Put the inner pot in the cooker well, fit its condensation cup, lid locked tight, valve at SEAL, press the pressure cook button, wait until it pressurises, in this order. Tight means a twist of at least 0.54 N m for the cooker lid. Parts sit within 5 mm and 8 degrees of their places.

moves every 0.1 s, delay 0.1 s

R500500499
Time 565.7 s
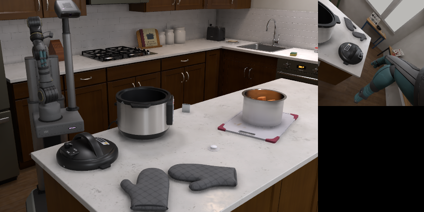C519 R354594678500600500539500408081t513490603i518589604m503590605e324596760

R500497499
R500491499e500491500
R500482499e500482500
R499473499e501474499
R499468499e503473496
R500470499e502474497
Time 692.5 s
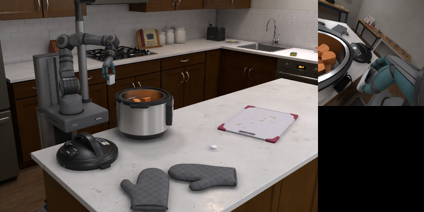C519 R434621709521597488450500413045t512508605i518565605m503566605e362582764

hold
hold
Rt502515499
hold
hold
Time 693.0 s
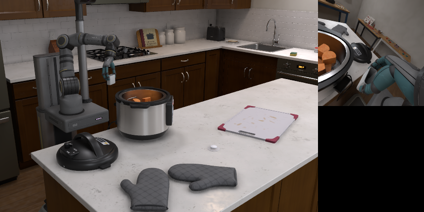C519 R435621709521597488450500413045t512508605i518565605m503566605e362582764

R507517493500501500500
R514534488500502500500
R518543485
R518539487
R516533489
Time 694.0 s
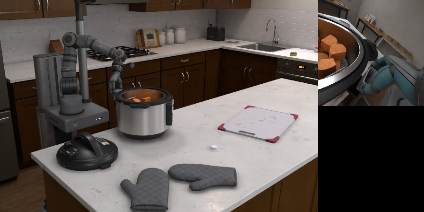C519 R444640703520597487448499414045t513508605i518565605m503566605e373578757

R502502498
R504505498500501500500
R506508498500502500500
R506508498
R504508497
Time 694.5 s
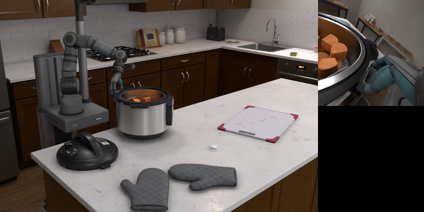C519 R445642703520597487447499415045t513508605i518565605m503566605e374578755

R503507497
hold
R501502499
hold
hold
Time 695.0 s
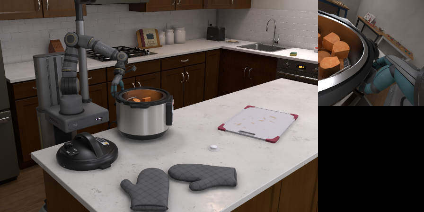C519 R446644703520597487447499415045t513508605i518565605m503566605e376577754

hold
R499501498
R499503498
R499505498
R499506499
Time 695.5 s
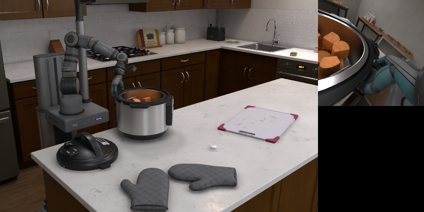C519 R446645703520597487447499415045t513508605i518565605m503566605e376577754

R499506499
R499506499
R500504499
hold
hold
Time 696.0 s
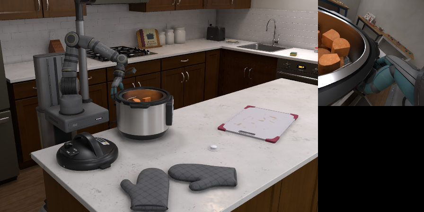C519 R446648703520597487447499415045t513508605i518565605m503566605e377577753

hold
Rt501511499i499493499m501496499
Rt500504500i500498500m500499500
Rt500499500i500501500m500501500
Rt500499500i500501500m500502500
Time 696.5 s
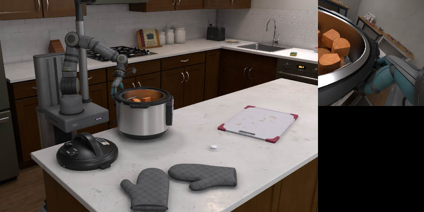C519 R446648703520597487447499415046t513507605i517566605m504566605e377577753

Rt500498500i500502500m500502500
Rt500498500i500502500m500503500
Rt500494500i500507500m500507500
Rt500490500i500513500m500512500
Rt500493500
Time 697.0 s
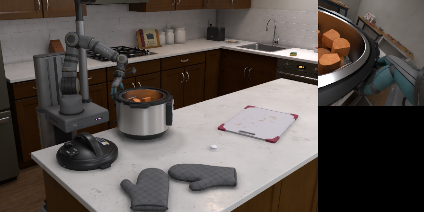C519 R446648703520597487447499415056t513502605i518571606m504572606e377577753

Rt500497500
Rt500501500
hold
hold
R497492500
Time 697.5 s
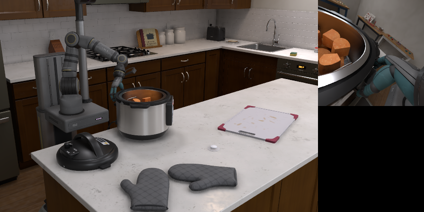C519 R446648703520597487447499415070t513498605i518580606m503580605e377577753

R495483502500501500500
R491476505
R488474507
R483474510
R479475512
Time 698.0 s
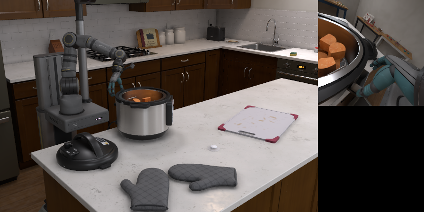C519 R443640705520597486446499416070t513498605i518580606m504580605e373578757

R483483509
hold
R498498500
hold
hold
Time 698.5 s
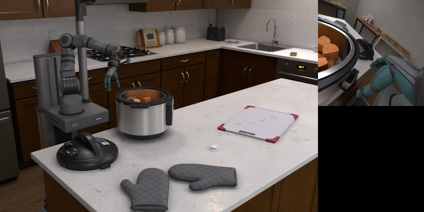C519 R438634708520597486446499416070t513498605i518580606m504580605e366581762

R500479498t500501500i500498500m500498500
R501461497t500503500i500496500m500495500
R502458494500493502500i500496500
R503471491500485503500t500503500i500497500m500497500
R505485488500479504500t500499500i501500500m500500499
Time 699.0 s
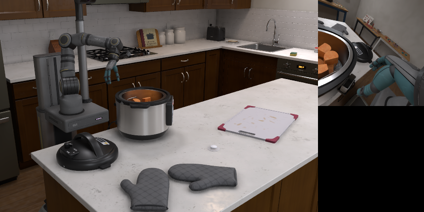C519 R439623707520597487449499414063t513501605i517577606m504576605e366580762

R506491486500477504500t500509500i500494500m500497499
R506494486500477504500t500500499i500499500m499500500
R506495486499477504500t500505500i500496500m500498500
R506496486499477504500t500498500i500502500m500501501
R507496486499476504500t500499500
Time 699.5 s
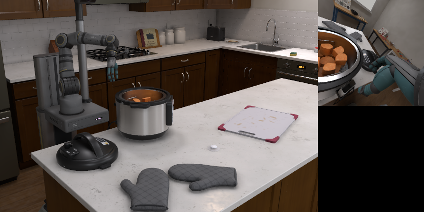C519 R441620702517598493481496402057t513505605i518573606m503575605e362580759

R507496486500476504500m500501500
R506496486500476504500
R506496486500477504500
R506496486499477504500
R507495487499477504500
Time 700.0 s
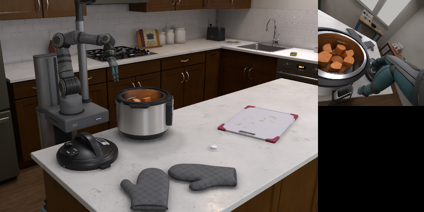C519 R444618697512599498517496402059t513503605i518575606m503575605e359578755

R507495487499477504500
R507496487500476504500
R507497486500476504500
R506497486500476504500
R506497486499477505500
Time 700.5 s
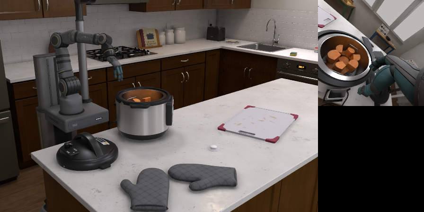C519 R447616692506600500550497414059t513503605i518575606m503575605e358577749

R506497487499477504500
R507497487499477504500
R507497487500476503500
R507498486500476502500
R506498486500476501500
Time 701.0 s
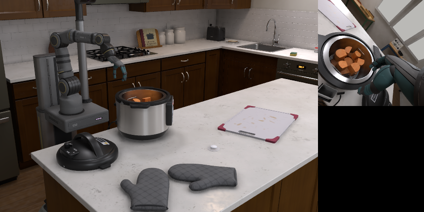C519 R449615687500600500577500436059t513503605i518575606m503575605e360575742

R506498487500476500500
R506498487500476499500
R506499487500476499500
R506499487500476499500
R506500487500476500500
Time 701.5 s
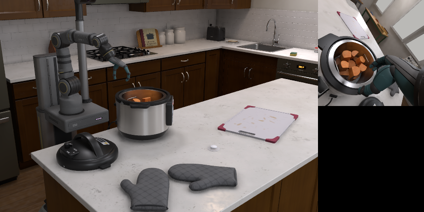C519 R452615682500600501594500467059t513503605i518575606m503575605e364574735

R506500487500476500500
R506500487500476500500
R506500487500476500500
R506500487500476500500
R506500486500476500500
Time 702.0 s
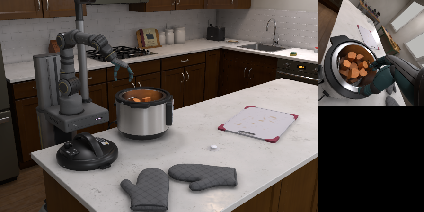C519 R455614676500600501600500503059t513503605i518575606m503575605e372573728

R506500486500476500500
R506500487500476499500
R505501487500476499500
R505500487500476500500
R506500487500476500500
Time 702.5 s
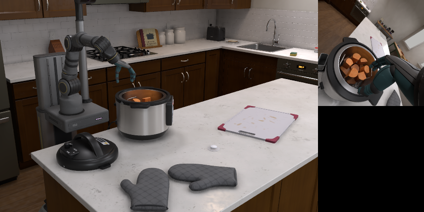C519 R457615671500600500593500538059t513503605i518575606m503575605e385576720

R506500487500477500500
R506501488500478500500
R503501492500484500500
hold
R500499498
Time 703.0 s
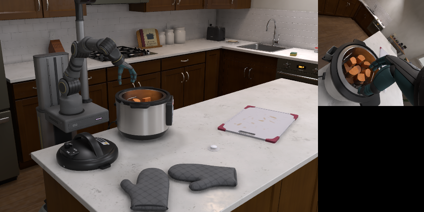C519 R460615666500600500576500564059t513503605i518575606m503575605e396582709

hold
hold
hold
R499500500
hold
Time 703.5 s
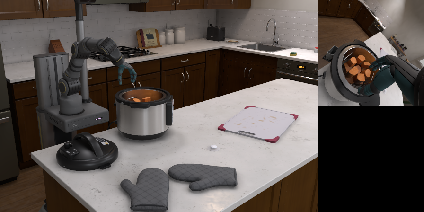C519 R460615666500600500576500565059t513503605i518575606m503575605e396583708

B501497500
B502489500
B505477500
B508464500
B511453500
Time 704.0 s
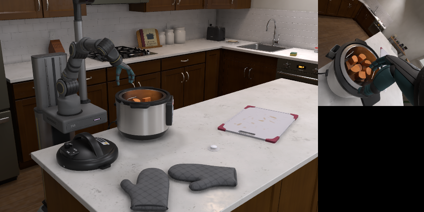C519 R456615662500600500576500565059t513503605i518575606m503575605e393583705

B512444500
B513438499
B514434499
B514433499
B514435500
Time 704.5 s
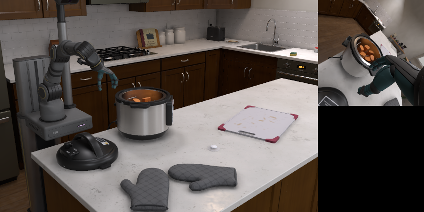C519 R437615637500600500576500565059t513503605i518575606m503575605e376583682

B513440500
B512447500
B510456500
B507467500
B504479500
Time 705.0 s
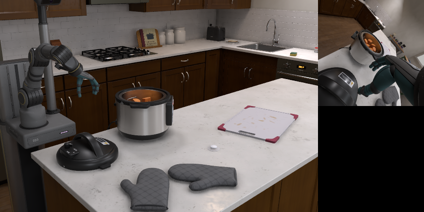C519 R420615614500600500576500565059t513503605i518575606m503575605e358583658

hold
hold
hold
hold
hold
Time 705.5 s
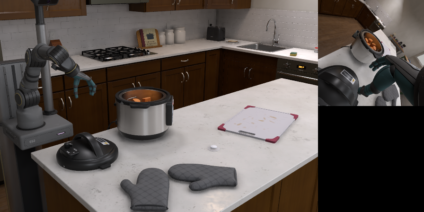C519 R418615612500600500576500565059t513503605i518575606m503575605e354583654

R499517499
R500537499
R500553499
R499558499
R499558499
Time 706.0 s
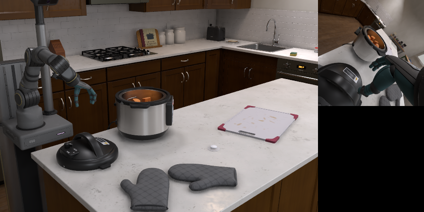C519 R418627611500600500576500565059t513503605i518575606m503575605e354582654

R499555499
R499538498
R499520499
hold
hold
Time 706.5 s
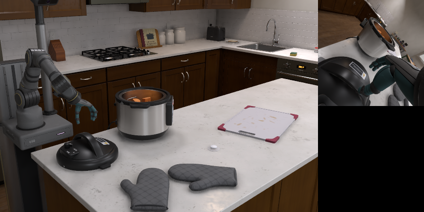C519 R418645611500600500576500565059t513503605i518575606m503575605e355583654

hold
hold
hold
hold
R499499500
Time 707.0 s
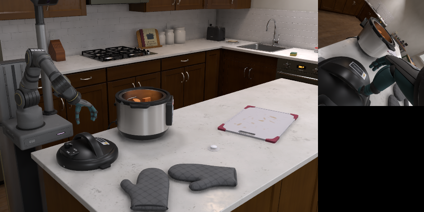C519 R418645611500600500576500565059t513503605i518575606m503575605e355583654

hold
hold
hold
R500512500500499500500
R500524500
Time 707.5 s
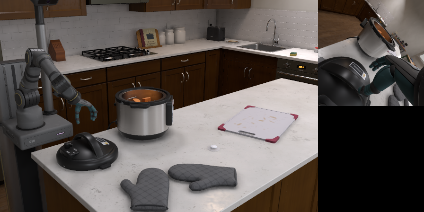C519 R418645611500600500576500565059t513503605i518575606m503575605e355583654

R499532501
R499532501
R499528500500500499500
R500525500
R500523499
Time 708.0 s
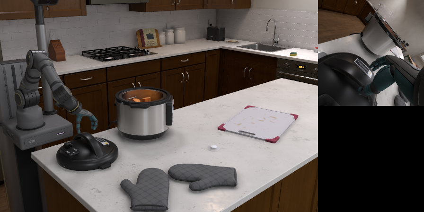C519 R418657612500600500576500565059t513503605i518575606m503575605e356585652

R500521500
R499514500
hold
R499501499
hold
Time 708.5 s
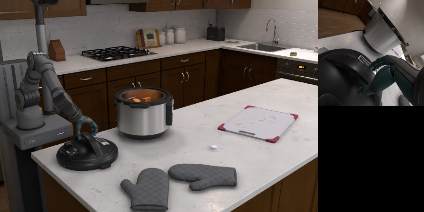C519 R418664612501600500576500565059t513503605i518575606m503575605e358586650

hold
Rt500504500i500496500m500495500
hold
Rt500504500m500495500
Rt500504500i500496500m500495500
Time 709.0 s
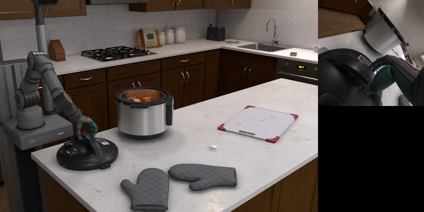C519 R418664612501600500576500565053t513506605i518572606m503572605e358586650

Rt500504500i500496500m500495500
Rt500504500i500496500m500495500
Rt500504500i500496500m500495500
Rt500504500i500495500m500495500
Rt500504500i500495500m500495500
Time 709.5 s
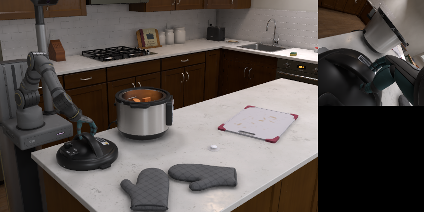C519 R418664612501600500576500565042t513511605i518567606m503565605e358586650

Rt500504500i500494500m500501500
Rt500504500i500494500m500501500
Rt500505500i500499500
Rt500507499i500494499m500497500
Rt502522494i499483495m500491498
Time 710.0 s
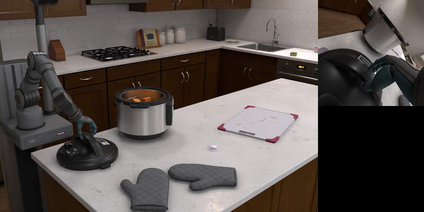C519 R418664612501600500576500565036t513515605i518563606m503564605e358586650

Rt503535487i499473491m500486496
Rt504538483i499471489m500486495
Rt504539483i499470489m501485495
Rm501485495
hold
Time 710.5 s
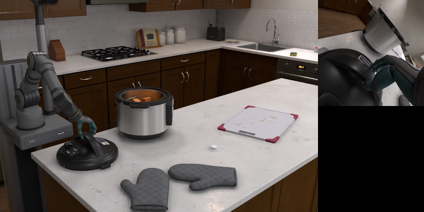C519 R418664612501600500576500565031t513518605i520561606m504562605e358586650

Rt503539482
hold
hold
R499490500
R500480500
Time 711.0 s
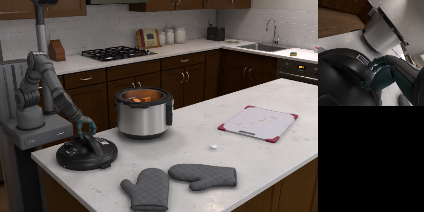C519 R418664612500600500576500565031t514516605i525560605m504561605e358586651

R502466501
R503456502t506541482e495492511
R504444504500500500500
R505439504500501500500t511542481
R506436505
